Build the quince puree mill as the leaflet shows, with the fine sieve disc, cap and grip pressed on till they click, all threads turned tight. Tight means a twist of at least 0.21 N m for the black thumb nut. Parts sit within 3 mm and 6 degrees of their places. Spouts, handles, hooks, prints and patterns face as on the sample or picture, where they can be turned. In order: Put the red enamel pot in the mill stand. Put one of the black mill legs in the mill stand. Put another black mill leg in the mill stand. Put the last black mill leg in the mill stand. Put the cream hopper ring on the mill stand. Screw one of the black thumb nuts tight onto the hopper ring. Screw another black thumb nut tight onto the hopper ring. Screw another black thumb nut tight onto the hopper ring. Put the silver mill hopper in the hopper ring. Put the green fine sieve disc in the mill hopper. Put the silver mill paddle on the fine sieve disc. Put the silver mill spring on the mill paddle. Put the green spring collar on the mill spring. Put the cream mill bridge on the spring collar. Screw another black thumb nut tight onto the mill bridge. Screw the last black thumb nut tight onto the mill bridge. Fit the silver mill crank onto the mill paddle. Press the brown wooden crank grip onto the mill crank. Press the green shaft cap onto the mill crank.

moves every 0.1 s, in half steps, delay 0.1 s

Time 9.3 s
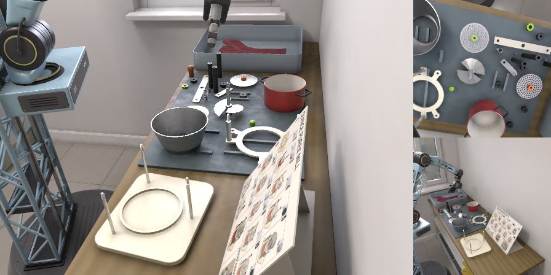C533 R497600560477597504508497600152t500381656i530619660m500619660r470619660e412478539

R508490509498516523500
R505492506499512517500
R503496503501506510500
hold
hold
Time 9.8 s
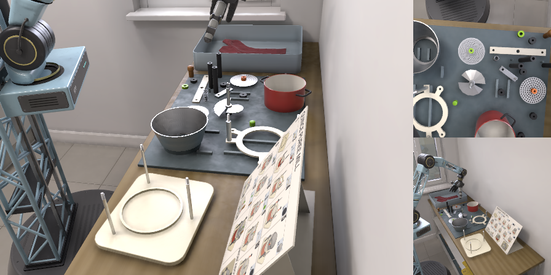C533 R498598562463593507519500598152t500381656i530619660m500619660r470619660e421483540

hold
R500488500
R503480500t500501502i500498501m500498501r500498501
R513478499500502497500t500505505i500494503m500494503r500494503
R527488500499502496500t500508508i500491506m500491506r500491506
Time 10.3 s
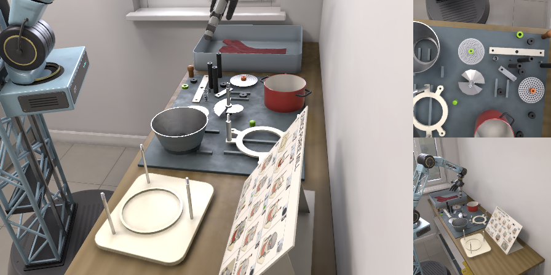C533 R499595562463593507519500598152t500381656i530617661m500617661r470617661e421483540

R544512502496500493500t500511509i500489507m500489507r500489507
R558540505496500490500t500512510i500489508m500489508r500489508
R572560506497502487500t500513509i500491506m500491506r500491506
R581570504497502484500t500513509i500491507m500491507r500491507
R586574505497502484500t500508505i500494504m500494504r500494504
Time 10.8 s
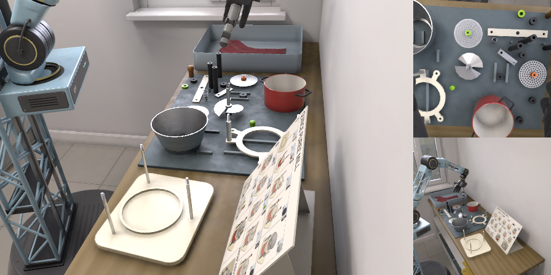C533 R513603563471596505521501598152t500395669i530603670m500603670r470603670e428488541

R586576505496502483500t500506504i500494504m500494504r500494504
R586576505497502481500t500503501i500497501m500497501r500497501
R586574505497500481500t500508503i500495502m500495502r500495502
R586574505497500481500t500501501i500498501m500498501r500498501
R587576506497502481500t500504502i500497501m500497501r500497501
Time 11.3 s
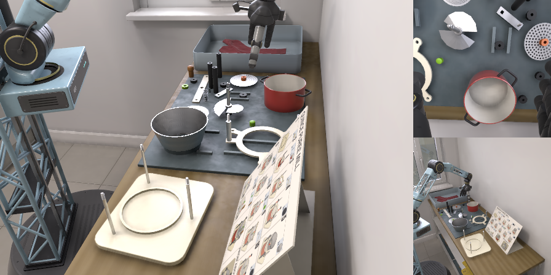C533 R536622564484599503522501598152t500405674i530596675m500596675r470596675e444501544

R586574505497502481500t500515506i500492504m500492504r500492504
R583572504497502481500t500499499i500501500m500501500r500501500
R572566504497502484500t500502501i500501500m500501500r500501500
R556556504497500487500t500491496
R535542501499500490500
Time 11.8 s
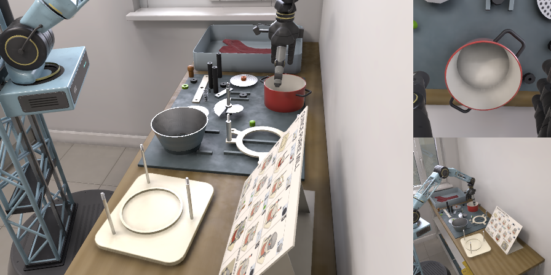C533 R557640566497600500524501597152t500409676i530594676m500594676r470594676e457517548

R516530500
R503514497500500497500
R500504500
hold
hold
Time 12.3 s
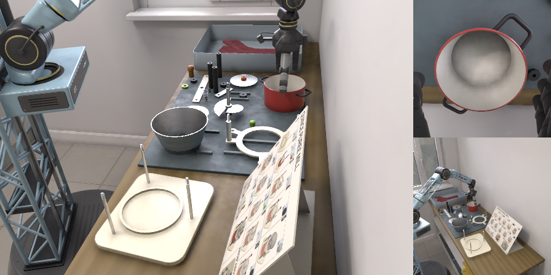C533 R560646566500600500523500597152t500403673i530594676m500594676r470594676e460521549

R500506500e499502508
R500514500
R500524500
R502530499t500507503i500499501m500499501r500499501
R500528497t500510502i500495502m500495502r500495502
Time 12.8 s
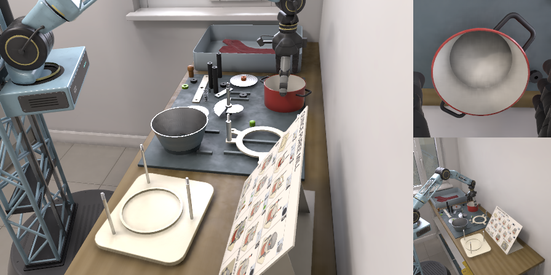C533 R560649566500600500523500597152t500403673i530594676m500594676r470594676e461523550

R500520500
R500510500t500506501i500495502m500495502r500495502
Rt500504500i500496501m500496501r500496501
Rt500498500i500494500m500494500r500494500
hold
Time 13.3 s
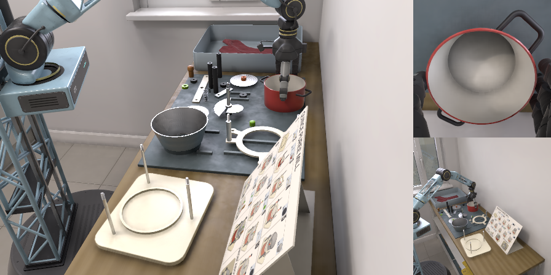C533 R560653566500600500523500597151t500414676i530588678m500588678r470588678e462525550

Ri500496500m500496500r500496500
Ri500495500m500495500r500495500
Ri500495500m500495500r500495500
Ri500495500m500499500r500495500
Ri500496500m500501500r500496500
Ri500496500r500496500
Ri500496500r500496500
Ri500496500r500501500
Rt500509503i500497501m500495502r500497501
Rt500525506i500490502m500487503r500489502
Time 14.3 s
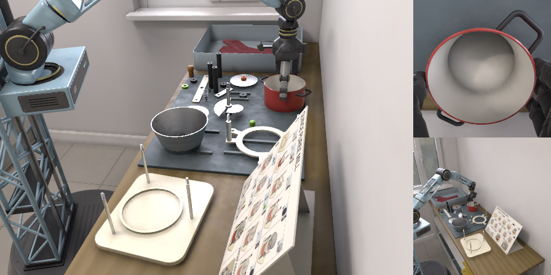C533 R560653566500600500523500597149t500410676i530575678m500583678r470577678e462525550

R499498498t500539506i500482503m500480504r500479503
R500490500t500541505i500478503m500478504r500477503
R497476500t500540504i500477502m500476503r500476502
R492456491500502500500i500476502r500475502
R480442477500504500500m500475504
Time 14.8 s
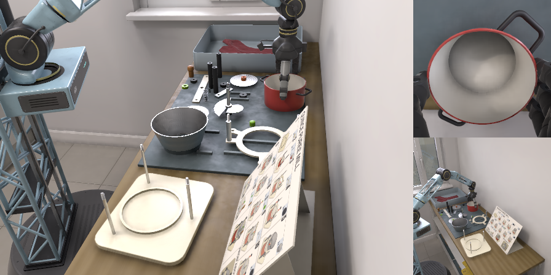C533 R560651566500600500523500597141t500417677i530575678m500582678r470576678e461524550

R465438454500510500500
R448444434500516500500
R436450420500518500500
R432454416500518500500
R432454416500518500500
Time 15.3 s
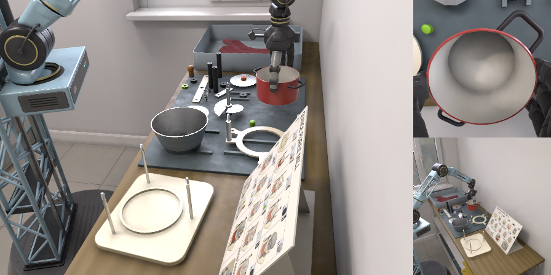C533 R550638553501600500533500594141t500417676i530575678m500581678r470576678e451509544

R432454416498520501500
R434454417500520503500
R434454417500520503500
R431458414500518503500
R430462413498518501500
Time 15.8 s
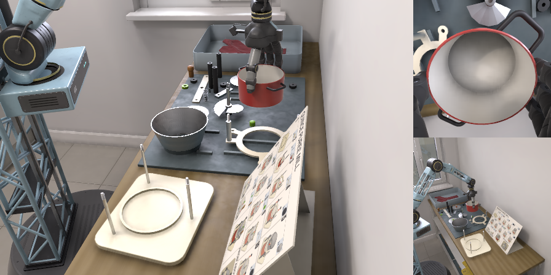C533 R532627531501600500549500587141t500417676i530575678m500581678r470576678e436493535

R430468413498520501500
R431472411500520500500
R430480410501520502500
R428484411500520503500
R428488411500522503500e460478484
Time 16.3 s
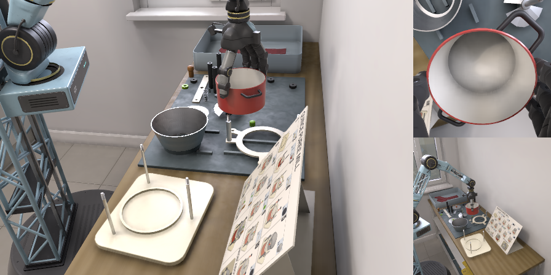C533 R514620509501600500563499577141t500417676i530575678m500581678r470576678e421483527

R428488411498522501500
R428488411498520501500
R427488410498520501500
R427488410500520500500
R427488410500520500500
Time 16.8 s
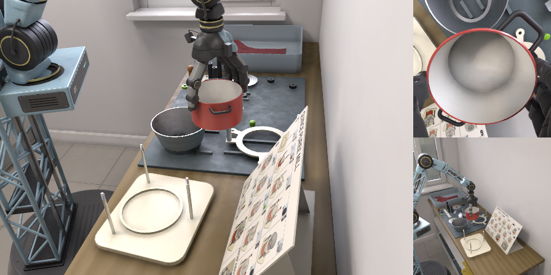C533 R495617486500600500577500564141t500417676i530575678m500581678r470576678e411478522

R428488411498520501500
R428488411500520503500
R428488411500520503500
R427488410498522501500
R428490411498522501500
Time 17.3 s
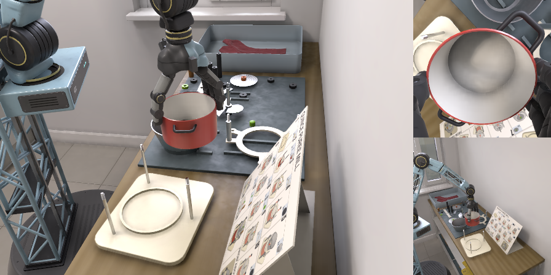C533 R477615462500600500587500549141t500417676i530575678m500581678r470576678e403475516

R428488411500520500500
R431488411500520500500
R432490416498518501500
R443494431498516501500
R456498446498512501500
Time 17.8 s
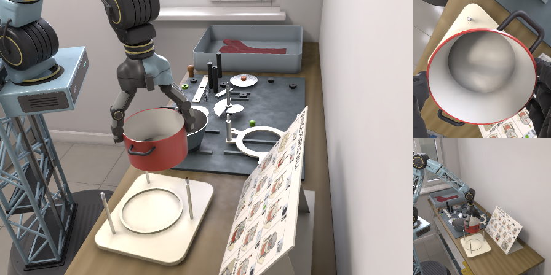C533 R458613439500600500595500532141t500417676i530575678m500581678r470576678e398474510

R474506467500508500500
R490514488
R497512497
R500504500498500501500
hold
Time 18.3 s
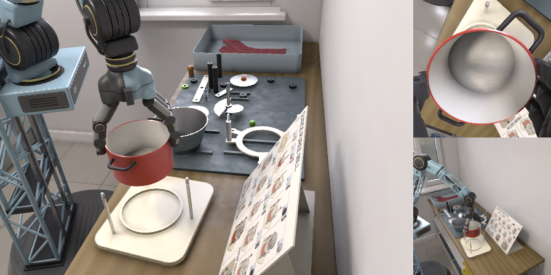C533 R452615432500600501597500526141t500416676i530575678m500581678r470576678e399475506

hold
R497506500
R494520500
R497544500
R500566500
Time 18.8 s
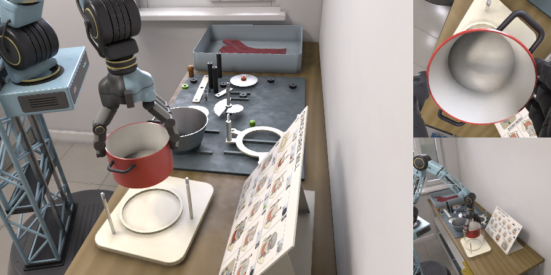C533 R451617431500600500597500526141t500416676i530575678m500581678r470576678e400476505

R500588500
R500600500
R497596500e550538460
R498580501e542534466
R498552501e527524476
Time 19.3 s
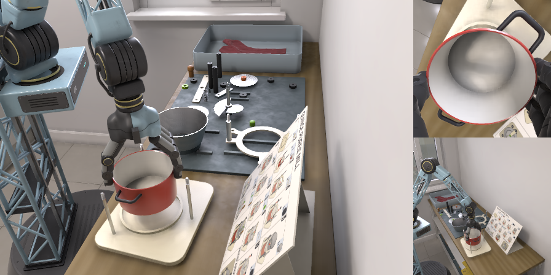C533 R451640431500600500597500526141t500416676i530575678m500581678r470576678e411484496

R498530501e514514485
R500512500e505506493
Re500502497
Rt500538504i500476502
R498496501
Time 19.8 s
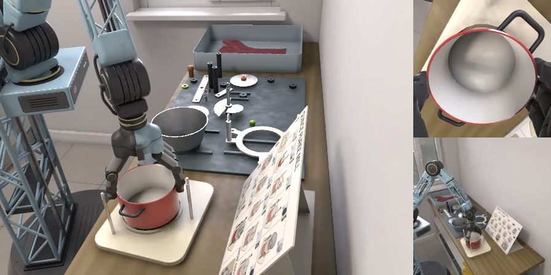C533 R452649431500600500597500526141t500416676i530575678m500581678r470576678e416488492

hold
hold
R501498502502500499500
R500502503
R498504501
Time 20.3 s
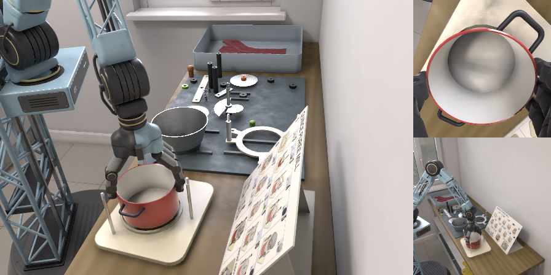C533 R452649432500600501597499526141t500416676i530575678m500581678r470576678e415488492

R498506501
R498506501
R498508501
R500506500
R500504500
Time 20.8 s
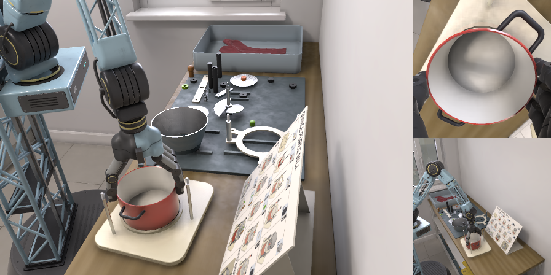C533 R451651432500600501597499526141t500416676i530575678m500581678r470576678e416489491

hold
hold
R500500500
hold
hold
R500498500
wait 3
R500500500t500523505i500486502m500485503r500486502
R500502500500502500500t500504501i500498500m500498500r500498500
Rt500499500i500501500m500501500r500501500
